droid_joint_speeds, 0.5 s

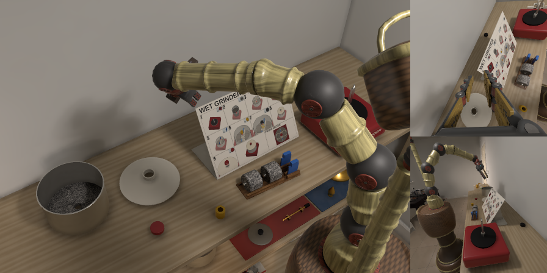R joints -14 10 24 75 -41 68 -67, 693 -8 398, 26 -56 -79, -97 -17 -20, 28. Torso joints 280. Base. Camera -80 771 1360, 46 -51 -73, -75 -67 -1

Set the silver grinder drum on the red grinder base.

[-0.15, 0.51, -0.16, -0.47, 0.44, 0.15, -0.04, 0.79, 0.000, 0.000, 0.000, 0.000]
